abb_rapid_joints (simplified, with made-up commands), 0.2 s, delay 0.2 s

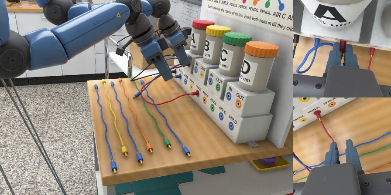R joints -28 7 101 -18 -81 42, 546 -41 141, 54 -5 -84, -24 -97 -10, 17. L joints -13 22 79 -7 -72 14, 665 101 126, 50 -1 -87, 0 -100 1, 11. Torso joints 831. Base. Camera 286 -693 415, 26 85 -46, 96 -27 5
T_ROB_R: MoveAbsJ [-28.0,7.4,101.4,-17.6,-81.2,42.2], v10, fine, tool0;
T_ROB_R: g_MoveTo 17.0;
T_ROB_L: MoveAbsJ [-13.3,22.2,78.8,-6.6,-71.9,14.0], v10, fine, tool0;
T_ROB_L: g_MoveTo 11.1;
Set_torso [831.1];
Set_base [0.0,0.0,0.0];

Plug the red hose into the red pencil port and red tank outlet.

T_ROB_R: MoveAbsJ [-28.1,7.3,101.5,-17.6,-81.2,42.2], v10, fine, tool0;
T_ROB_L: MoveAbsJ [-13.6,21.0,80.9,-7.1,-71.3,14.3], v50, fine, tool0;
T_ROB_L: g_MoveTo 26.1;
Set_base [0.9,0.0,0.0];
